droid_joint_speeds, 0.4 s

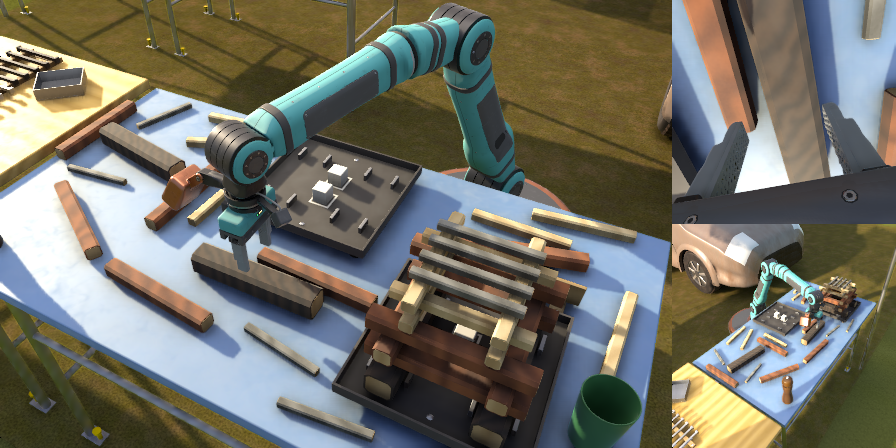R joints 23 23 72 0 84 70, 826 -321 92, -1 1 -100, 100 -5 -1, 63. Base. Camera 1443 125 849, -67 -31 -68, -41 91 -1

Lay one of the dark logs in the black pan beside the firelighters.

[0.00, 0.01, -0.01, 0.00, -0.01, 0.00, 0.43, 0.000, 0.000, 0.000]
